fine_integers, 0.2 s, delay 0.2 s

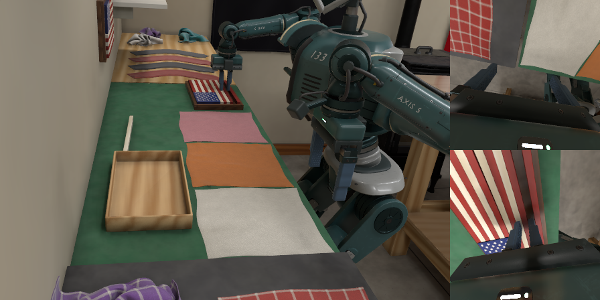R 240 -505 40, -1 1 -100, -100 -3 1, 16. L 219 420 172, 0 0 -100, 0 -100 0, 110. Base. Camera 538 1061 535, -18 -89 -43, -98 16 8
24003,-50467,4025,22528,-21883,-150,1572,21904,42033,17233,31379,-7,63,11000,0,0,0

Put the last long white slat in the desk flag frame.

24344,-49976,7203,22509,-21905,-140,1572,21903,42034,17235,31379,-8,63,11000,1,1,0
